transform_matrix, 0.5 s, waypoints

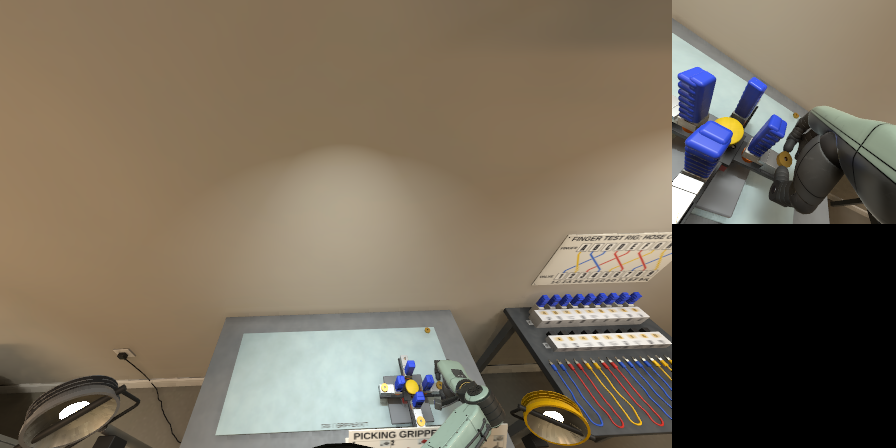R 482 -335 111, 0 0 -100, 100 -2 0, 14, tips 22 33 129, 24 79 131, 8 54 89, -13 48 80. Base. Camera 117 6 1071, 80 5 -60, 7 -100 0
matrix: 0.023 1.000 0.002 0.482 1.000 -0.023 -0.001 -0.335 -0.001 0.002 -1.000 0.111; gripper: 0.014; thumb: 0.022 0.033 0.129; index: 0.024 0.079 0.131; middle: 0.008 0.054 0.089; ring: -0.013 0.048 0.080
base: 0.000 0.000 0.000

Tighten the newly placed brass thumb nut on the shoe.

matrix: 0.024 1.000 0.001 0.482 1.000 -0.024 -0.002 -0.335 -0.002 0.001 -1.000 0.111; gripper: 0.004; thumb: 0.008 0.040 0.129; index: 0.037 0.070 0.131
